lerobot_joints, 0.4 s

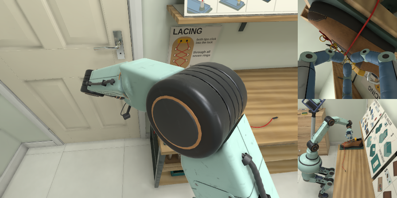R joints -40 27 82 -54 106 48, 449 128 915, 4 -88 -47, 100 4 2, 15, tips 0 -16 133, 13 8 132, -13 8 132. Torso joints 60. Base. Head -5 46. Camera 91 204 1305, 70 -6 -72, -8 -100 0
{"j1.pos": -40.0, "j2.pos": 27.3, "j3.pos": 81.9, "j4.pos": -53.7, "j5.pos": 106.3, "j6.pos": 48.2, "grip.pos": 11, "thumb_x.pos": 0.0, "thumb_y.pos": -15.8, "thumb_z.pos": 132.6, "index_x.pos": 13.4, "index_y.pos": 8.1, "index_z.pos": 132.2, "middle_x.pos": -13.3, "middle_y.pos": 7.6, "middle_z.pos": 132.4, "t1.pos": 60.2, "forward.pos": 0.0, "left.pos": 0.0, "turn_left.pos": 0.0, "pan.pos": -4.7, "tilt.pos": 45.8}

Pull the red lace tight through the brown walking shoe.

{"j1.pos": -38.1, "j2.pos": 26.2, "j3.pos": 86.1, "j4.pos": -54.6, "j5.pos": 102.8, "j6.pos": 52.3, "grip.pos": 11, "thumb_x.pos": 0.0, "thumb_y.pos": -15.8, "thumb_z.pos": 132.5, "index_x.pos": 13.5, "index_y.pos": 8.2, "index_z.pos": 132.2, "middle_x.pos": -12.6, "middle_y.pos": 7.8, "middle_z.pos": 132.3, "t1.pos": 60.2, "forward.pos": 0.1, "left.pos": 0.0, "turn_left.pos": 0.0, "pan.pos": -4.9, "tilt.pos": 45.8}
